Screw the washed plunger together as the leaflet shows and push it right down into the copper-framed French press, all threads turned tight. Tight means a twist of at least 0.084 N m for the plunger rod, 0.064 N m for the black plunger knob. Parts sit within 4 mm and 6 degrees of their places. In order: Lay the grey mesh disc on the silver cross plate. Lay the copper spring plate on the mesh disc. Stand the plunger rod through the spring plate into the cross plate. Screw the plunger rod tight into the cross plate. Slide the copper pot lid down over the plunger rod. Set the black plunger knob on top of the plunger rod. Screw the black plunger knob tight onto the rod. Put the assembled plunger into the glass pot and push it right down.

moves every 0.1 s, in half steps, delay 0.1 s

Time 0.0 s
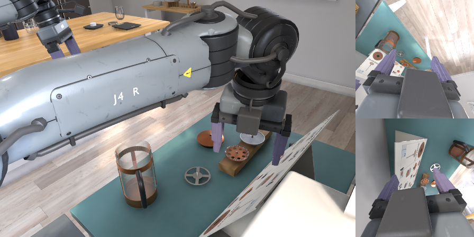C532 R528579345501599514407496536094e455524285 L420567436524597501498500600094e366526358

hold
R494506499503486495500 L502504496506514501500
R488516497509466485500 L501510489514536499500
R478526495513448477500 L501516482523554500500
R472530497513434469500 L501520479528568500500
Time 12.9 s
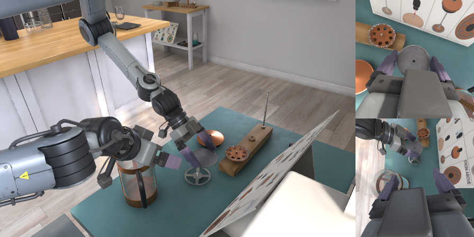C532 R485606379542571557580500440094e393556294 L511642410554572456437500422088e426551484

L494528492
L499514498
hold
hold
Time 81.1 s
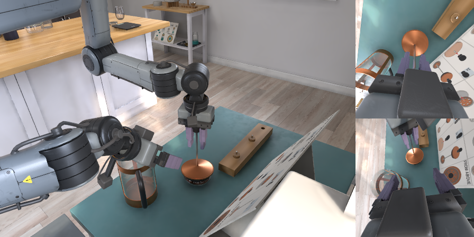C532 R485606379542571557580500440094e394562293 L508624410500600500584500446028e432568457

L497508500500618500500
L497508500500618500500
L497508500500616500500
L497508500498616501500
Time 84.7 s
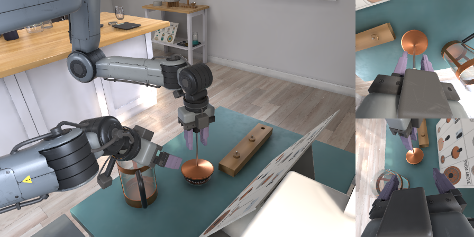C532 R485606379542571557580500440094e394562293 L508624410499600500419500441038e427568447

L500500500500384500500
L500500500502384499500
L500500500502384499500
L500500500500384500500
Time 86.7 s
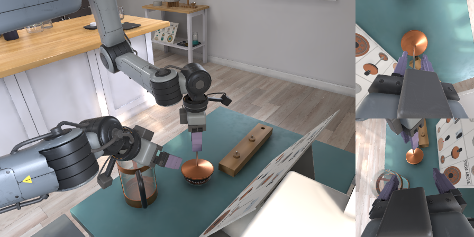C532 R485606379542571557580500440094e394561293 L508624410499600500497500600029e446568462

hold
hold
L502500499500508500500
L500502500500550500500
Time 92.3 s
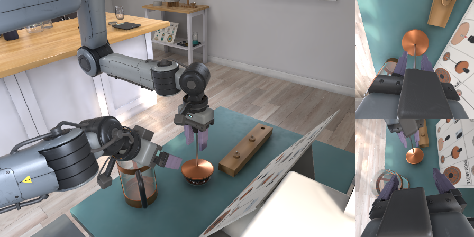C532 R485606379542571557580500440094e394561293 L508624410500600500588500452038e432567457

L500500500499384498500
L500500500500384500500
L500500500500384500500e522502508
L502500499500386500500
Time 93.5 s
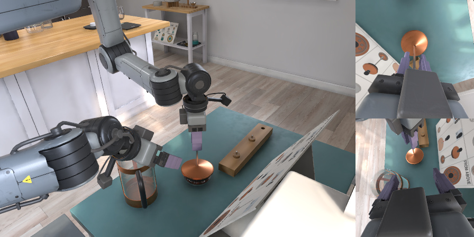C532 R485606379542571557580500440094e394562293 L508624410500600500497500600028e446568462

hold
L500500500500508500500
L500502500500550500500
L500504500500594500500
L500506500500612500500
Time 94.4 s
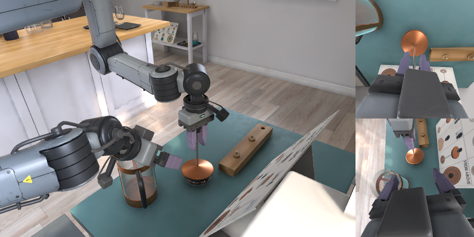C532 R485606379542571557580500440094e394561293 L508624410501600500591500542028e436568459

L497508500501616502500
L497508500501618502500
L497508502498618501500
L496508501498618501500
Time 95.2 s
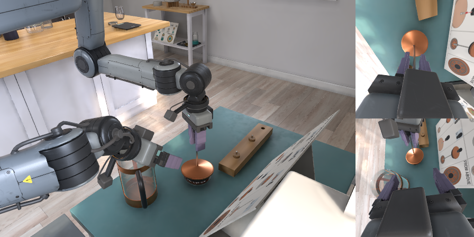C532 R485606379542571557580500440094e394562293 L508624410500600500522500402028e428567452

L496508501500618500500
L497508502501618502500e498500476
L498508501501616502500e502502473
L498508501500616500500e505502481
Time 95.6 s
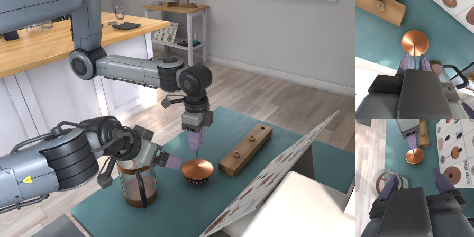C532 R485606379542571557580500440094e394561293 L508624410500600499437499422028e427567447

L497508502500618500500e507502479
L497508502502618499500e511502481
L497508502500618500500e512504480
L498508501500616500500e512504480
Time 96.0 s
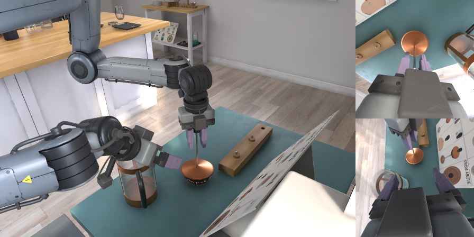C532 R485606379542571557580500440094e394561293 L508624410500600500400500501028e428568441

L498508501500616500500
L498508501500618500500
L498508501500610500500e511502491
L498508501500568500500e505502503
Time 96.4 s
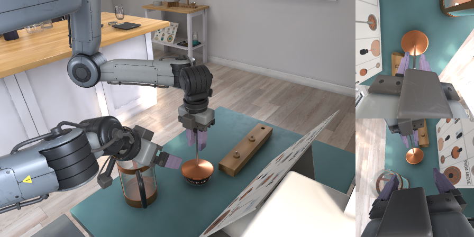C532 R485606379542571557580500440094e394561293 L508624410500600500437500578028e430568435

Le503502508
hold
hold
L497504500
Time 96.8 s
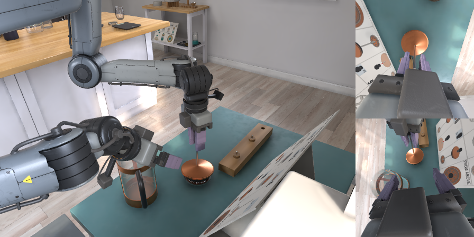C532 R485606379542571557580500440094e394562293 L508624410500600500454500589028e431568435

L497500500500500500510
hold
hold
hold
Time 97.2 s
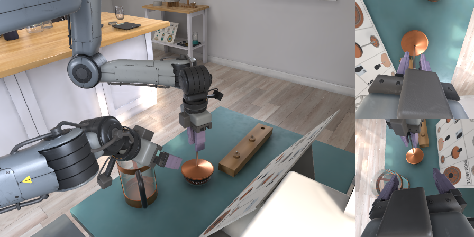C532 R485606379542571557580500440094e394562293 L508624410501600500454500589038e430568435

L500500500500492503500
L500498500498450501500
L502496499500406500500
L500498503502388499500
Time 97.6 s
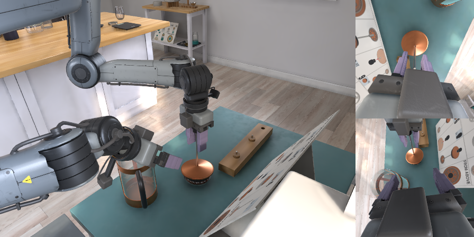C532 R485606379542571557580500440094e394562292 L508624410500600500424500565038e429568436

L500500500502384499500
L500500500500384500500
L500502500500384500500
L500502500500384500500
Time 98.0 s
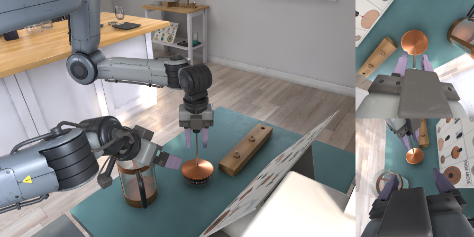C532 R485606379542571557580500440094e394562293 L508624410500600500402500482038e427568444

L500500500500384500500
L500500500500384500500
L500500500499386498500
L500500500502386499500
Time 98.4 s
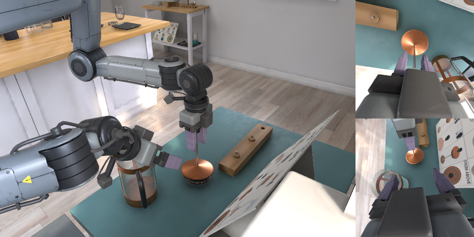C532 R485606379542571557580500440094e394562293 L508624410500600500453500412038e427567449

L498500501500384500500
L500500500500384500500
L500500500500384500500
L500500500500384500500
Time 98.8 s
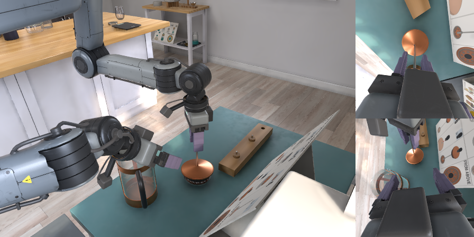C532 R485606379542571557580500440094e394562293 L508624410500600500540500408038e429567454

L500500500500386500500
L500500500500386500500
L500500500502384499500
L500500500502384499500
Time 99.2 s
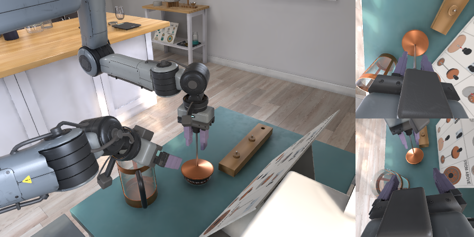C532 R485606379542571557580500440094e394562293 L508624410500600500596500473038e433568458

L500500500500384500500
L500500500500384500500
L500500500500384500500
L501500502500386500500e525500506
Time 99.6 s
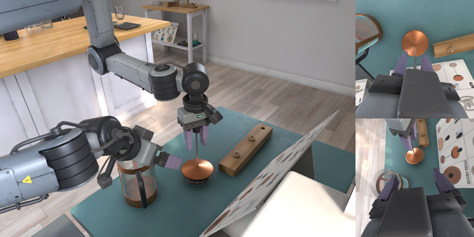C532 R485606379542571557580500440094e394562293 L508624410500600500581500559038e439568460

L500500500500386500500
L499502498500384500500
L500504500500392500478
L500502500500434500500
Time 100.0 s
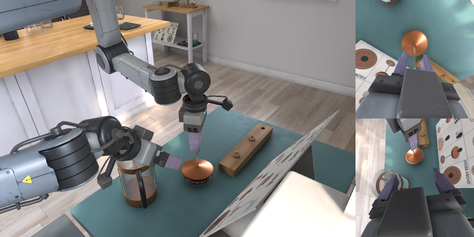C532 R485606379542571557580500440094e394561293 L508624410500600500507500600038e445568461

hold
L500500500501498502500
hold
hold
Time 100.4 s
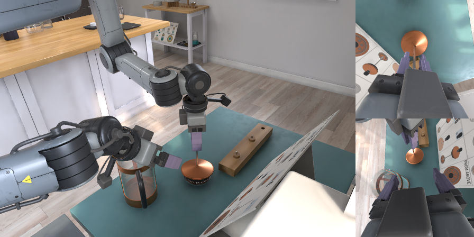C532 R485606379542571557580500440094e394561293 L508624410500600500497500600028e446568462

L500500500500510500500
L500502500500550500500
L500504500500594500500
L500506500500612500500
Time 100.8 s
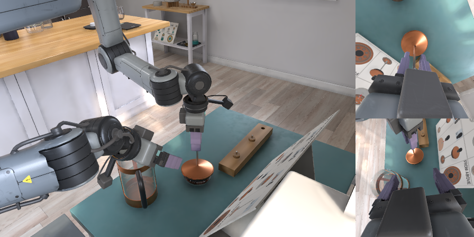C532 R485606379542571557580500440094e394561293 L508624410500600501534500594028e444568461

L500508500500616500500
L497508500500618500500
L497508500498618501500
L497508500498616501500
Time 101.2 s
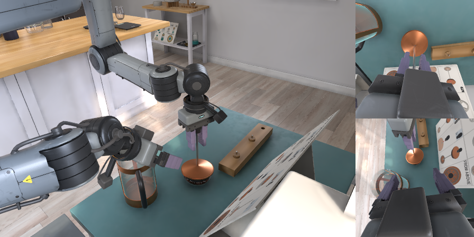C532 R485606379542571557580500440094e394561293 L508624410500600500595500532028e437568459

L497508500500618500500
L496508501500618500500
L497508500500616500500
L497508500500618500500
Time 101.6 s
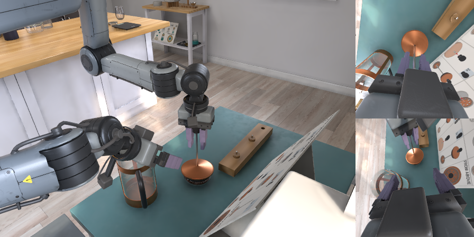C532 R485606379542571557580500440094e394561293 L508624410501600500585500447028e431567456

L497508500500618500500
L497508500500616500500
L497508500501618502500
L496508501501618502500
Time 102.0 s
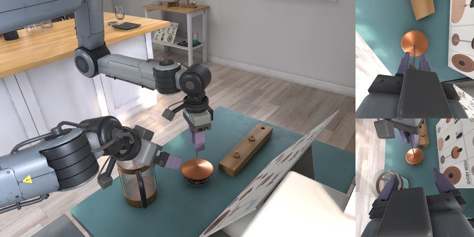C532 R485606379542571557580500440094e394561293 L508625410500600500511500401028e428567453

L496508501500618500500
L496508501500616500500
L497508502501616502500e499502473
L498508501501618502500
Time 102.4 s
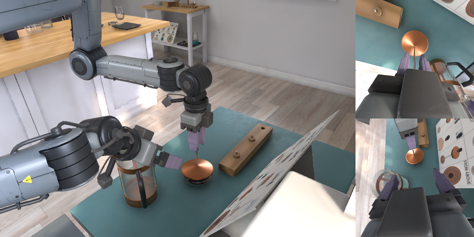C532 R485606379542571557580500440094e394561293 L508625410500600500429500429028e427567447

L497508500500618500500
L497508502500618500500
L497508502500616500500
L498508501500616500500
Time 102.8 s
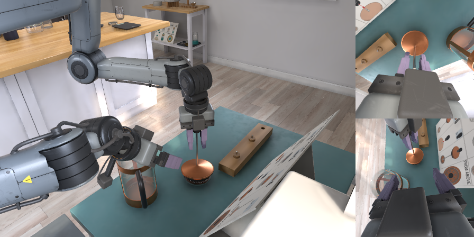C532 R485606379542571557580500440094e394561293 L508625410500600500401500511028e428568441

L498508501500618500500
L497508500500618500500
L498508501500610500500
L498508501498568501500
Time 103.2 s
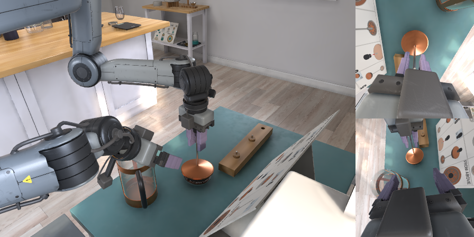C532 R485606379542571557580500440094e394561293 L508625410500600500445500584028e431568436

hold
L497508500500504500500
hold
hold
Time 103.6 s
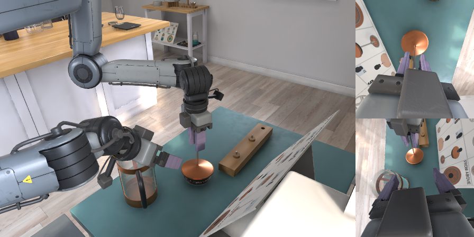C532 R485606379542571557580500440094e394561293 L508625410501600500454500589028e431568435

L498504501
L498500501500500503510
hold
L500500500500498500500
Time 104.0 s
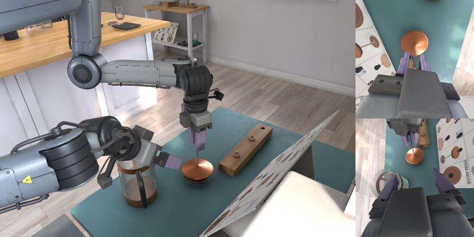C532 R485606379542571557580500440094e394562293 L508625410500600500454500589028e431568433

hold
L499500498500492500500
L499498498500452500500
L500498500500406500500
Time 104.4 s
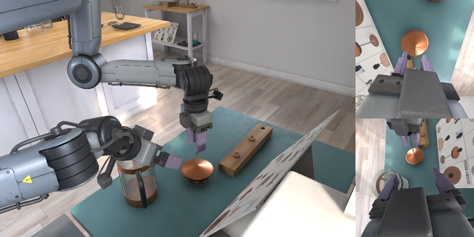C532 R485606379542571557580500440094e394561293 L508624410500600500440500580038e430568435

L500498500500386500500
L500500500500384500500
L500500500500384500500
L500500500500384500500
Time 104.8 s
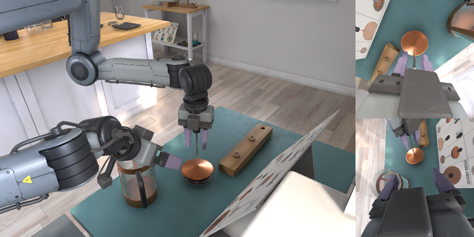C532 R485606379542571557580500440094e394561293 L508624410499600500400499504038e428568441

L500500500502386499500
L500500500502386499500
L500500500500384500500
L500500500500384500500
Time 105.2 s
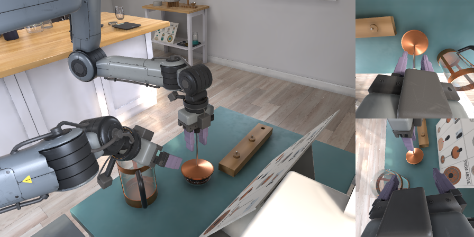C532 R485606379542571557580500440094e394561293 L508624410500600500435500424038e427567448

L500500500500384500500
L500500500499384498500
L500502500500386500500
L500502500500386500500
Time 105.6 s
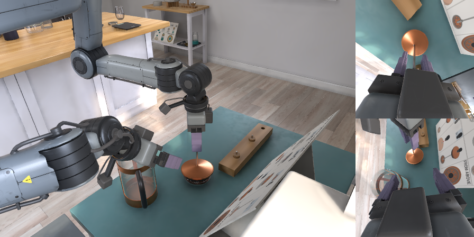C532 R485606379542571557580500440094e394561293 L508624410500600500518500402038e428567452

L500500500502384499500
L500500500502384499500
L500500500500384500500
L500500500500384500500
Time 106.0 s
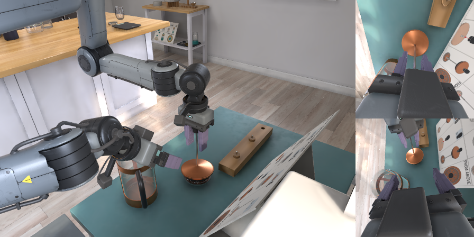C532 R485606379542571557580500440094e394561293 L508624410500600500588500453038e431567457

L500500500500386500500
L501500502500386500500
L500500500500384500500
L500500500500384500500e523500510
